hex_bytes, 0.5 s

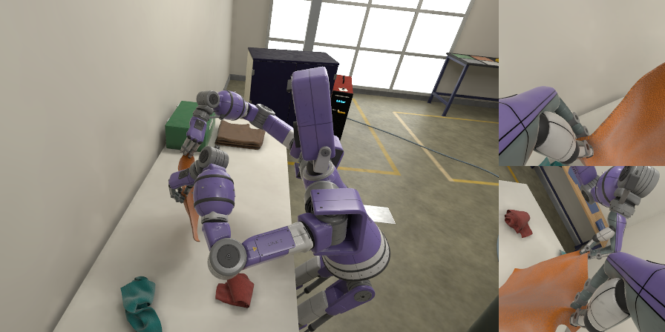R -177 634 1035, -42 90 -7, 10 -3 -99, 0, tips 16 38 125, 22 52 126, 2 48 125, -12 46 122. L -167 683 844, 0 98 22, 100 1 -1, 0, tips 17 -41 125, 22 -53 126, 3 -46 125, -13 -47 121. Base. Camera 991, 5 54 84, 100 -9 0

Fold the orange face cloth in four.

7FF7CD8ED8D47FC9B5FFF8008008008008008008008008008008008007B97766B27DF5A7873FFF800800800800800800800800800800800800800800800
